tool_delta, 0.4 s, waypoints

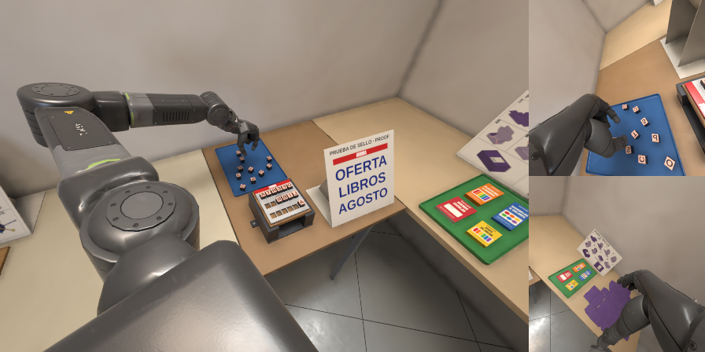R 566 -23 82, 0 100 0, 79 0 61, 96, tips 15 -12 123, 21 106 124, 4 106 125, -13 107 122, -28 104 102. L -55 492 592, 0 100 -1, -70 -1 -72, 14, tips 15 -26 124, 15 -67 125, 6 -44 74, -10 -40 66, -21 -39 60. Base. Head 52 47. Camera 624, 0 73 69, 100 0 0

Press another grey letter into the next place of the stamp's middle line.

R500500500500500500500 L420471525501500413499t500500500i500500500m500500500r500500500l500500500 B500500500 E499500
